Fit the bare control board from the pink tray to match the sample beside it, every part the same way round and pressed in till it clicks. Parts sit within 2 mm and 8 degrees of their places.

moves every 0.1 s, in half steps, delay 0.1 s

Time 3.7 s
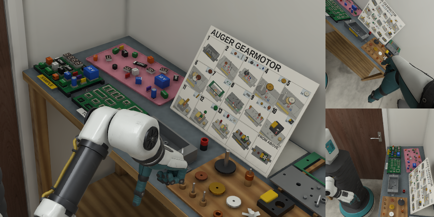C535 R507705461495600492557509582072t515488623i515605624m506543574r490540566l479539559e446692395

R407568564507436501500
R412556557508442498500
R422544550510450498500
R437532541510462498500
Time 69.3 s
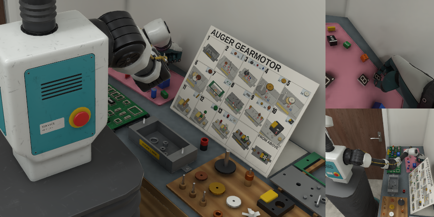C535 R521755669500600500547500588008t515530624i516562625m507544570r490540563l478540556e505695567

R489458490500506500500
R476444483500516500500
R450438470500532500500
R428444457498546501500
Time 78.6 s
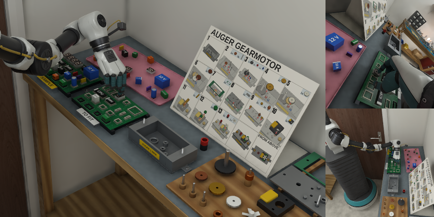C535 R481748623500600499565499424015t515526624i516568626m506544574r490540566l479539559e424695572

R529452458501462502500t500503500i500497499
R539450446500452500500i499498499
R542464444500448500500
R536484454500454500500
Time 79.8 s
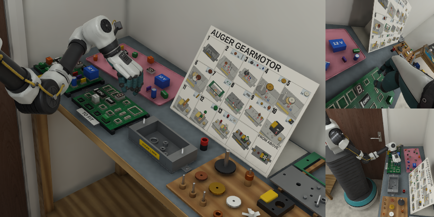C535 R492741610500600500593500462011t515528625i515565625m506544574r490540566l479539559e432709550

B496480527
B495474535
B494468543
B493463550
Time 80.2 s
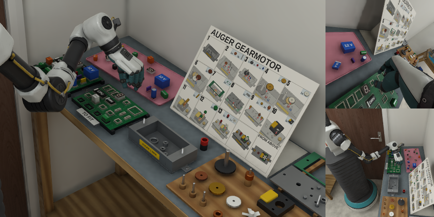C535 R493741618500600500596500471011t515528625i515565625m506544574r490540566l479539559e439709553

B493459556
B493456560
B492453564
B492452565
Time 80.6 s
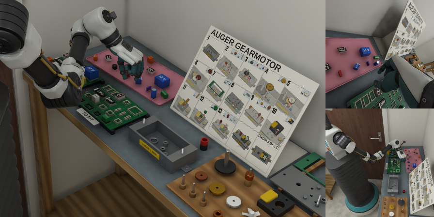C535 R491741634500600500599500488011t515528625i515565625m506544574r490540566l479539559e449709560

B492452565
B493454562
B493456560
B493458557
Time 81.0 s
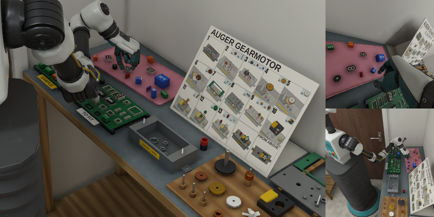C535 R487741650500600500600500506011t515528625i515565625m506544574r490540566l479539559e459709570

B493462552
B494467545
B495473537
B496479528
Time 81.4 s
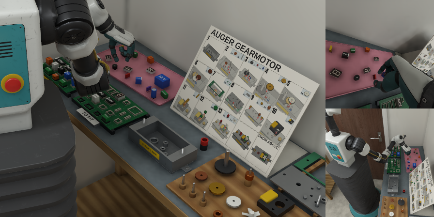C535 R482741661500600500598500519011t515528625i515565625m506544574r490540566l479539559e464709578

B497486520
B499493511
hold
hold
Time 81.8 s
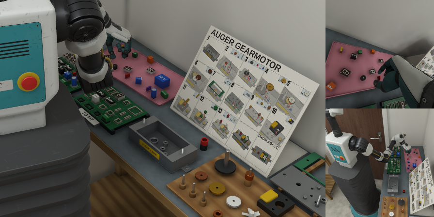C535 R480741664500600500597500523011t515528625i515565625m506544574r490540566l479539559e465709580

hold
hold
hold
R506492508500492500500
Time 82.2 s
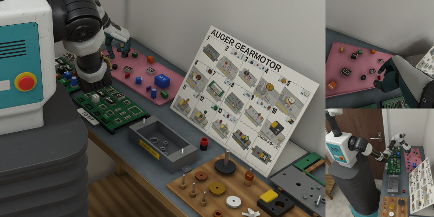C535 R480741664500600500597500523011t515528625i515565625m506544574r490540566l479539559e466709580

R509486520500482500500
R520486542500466500500
R529490561500452500500
R540494579502442499500
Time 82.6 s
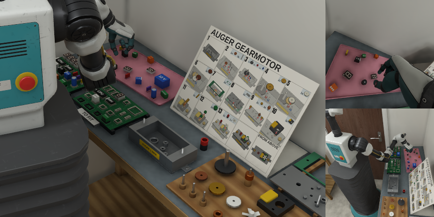C535 R484740673500600499590500543011t515528625i515565625m506544574r490540566l479539559e470707583

R542498584503438501500
R541506582503438501500
R537518573503444501500
R528532553502458499500
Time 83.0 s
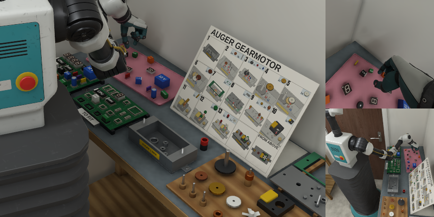C535 R492742689500600499565501576011t515528625i515565625m506544574r490540566l479539559e476700590

R515540533502472499500
R506534513502486499500
R501524502
hold
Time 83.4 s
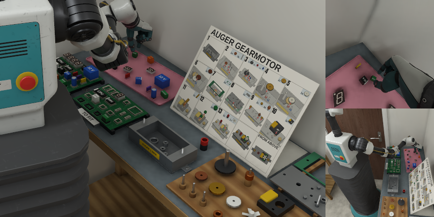C535 R494749694500600499555500584011t515528624i515565625m506544574r490540566l479539559e475697593

R498500496
hold
hold
R496504497500498500500
R494514496500494500500
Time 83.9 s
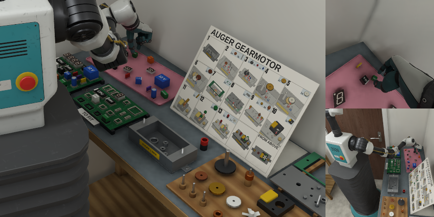C535 R494750694500600500554500584011t515528624i515565625m506544574r490540566l479539559e475697593

R494518496
R498516496t500505500i501495500
R498510496
R498504496i500495500
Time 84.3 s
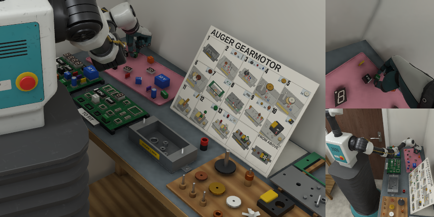C535 R494754694500600500552500585006t515532625i516561625m506544574r490540566l479539559e474697593

Rt500505500i500495500
Rt500502499i500498499
Rt500503499i501497499m500500498r500500499l500500499
Rm500500497r500500497l500500498
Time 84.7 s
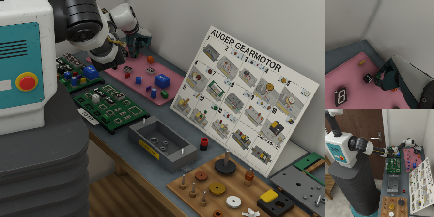C535 R494755694500600500552500585004t515533624i516560625m506544574r490540566l479539559e474697593

R499496498m500500497
Rt500503499m500500497l500500498
hold
hold
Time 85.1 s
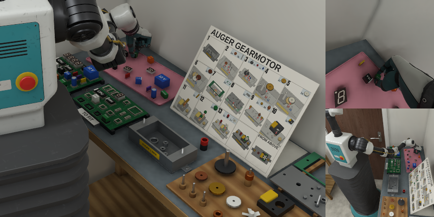C535 R494755694500600500552500585004t515533624i516560625m506544570r490540563l478539557e474697593

R498488496r500501499
R497478495
R495458489500492500500
R490446478500480500500
